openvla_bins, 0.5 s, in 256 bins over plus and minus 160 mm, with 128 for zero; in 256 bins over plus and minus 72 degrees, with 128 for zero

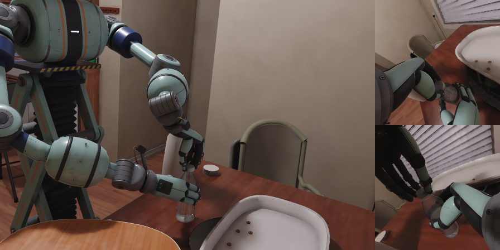R 0 195 992, 40 29 87, 86 20 -46, 48, tips 15 15 124, 20 77 125, 4 79 125, -13 77 121. L 7 121 970, -8 96 28, -70 14 -70, 24, tips 16 -27 124, 21 -66 126, 4 -65 125, -12 -60 122. Camera 1306, 9 -96 -28

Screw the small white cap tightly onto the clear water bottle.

128 128 128 128 128 128 87 128 128 128 128 128 128 128 128 128 128 128 128 126 129 128 121 212 153 23 128 124 126 128 131 127 128 129 128 128 128 128
